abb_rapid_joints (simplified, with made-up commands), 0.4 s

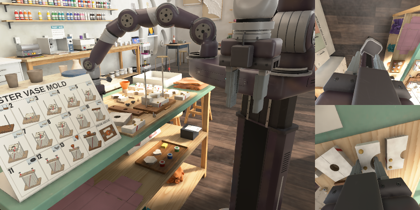R joints 38 66 17 57 0 41 -66, 464 -501 921, 0 0 -100, 47 -88 0, 38. L joints 20 -6 35 109 0 43 0, 340 289 1156, -1 -1 -100, 35 -94 0, 42. Torso joints 854. Base. Camera 689 580 1307, -44 -83 -34, -88 48 -3
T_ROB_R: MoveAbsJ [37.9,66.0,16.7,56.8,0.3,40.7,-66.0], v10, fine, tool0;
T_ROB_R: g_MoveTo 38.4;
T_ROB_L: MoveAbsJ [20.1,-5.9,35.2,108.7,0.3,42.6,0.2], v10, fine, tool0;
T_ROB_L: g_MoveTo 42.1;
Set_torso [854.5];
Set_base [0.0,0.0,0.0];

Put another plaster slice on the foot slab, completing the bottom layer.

T_ROB_R: MoveAbsJ [39.5,59.7,19.2,62.5,0.3,38.7,-67.7], v80, fine, tool0;
T_ROB_R: g_MoveTo 28.6;
T_ROB_L: MoveAbsJ [20.1,-6.1,35.2,108.8,0.3,42.5,0.1], v10, fine, tool0;
Set_base [-0.1,0.1,0.0];
